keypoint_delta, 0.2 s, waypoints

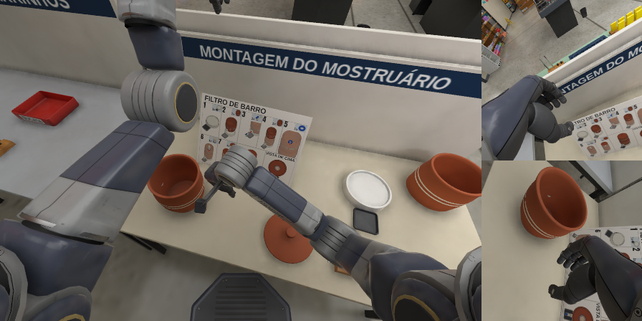R -49 554 289, 26 97 2, -73 18 65, 40, tips 15 17 125, 21 72 125, 4 73 125, -13 73 121, -28 75 109. L -43 150 533, 14 99 0, -22 4 -97, 36, tips 15 -22 124, 21 -72 125, 4 -72 125, -12 -73 122, -27 -75 109. Base. Head 0 54. Camera 738, 0 81 58, 100 0 0

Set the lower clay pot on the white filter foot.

R434488503497500504507498500t500503500i500499500m500499500r500500500l500500500 L490474511501500502503499501t500500500i500500499m500500500r500500500l500499500 B500500500
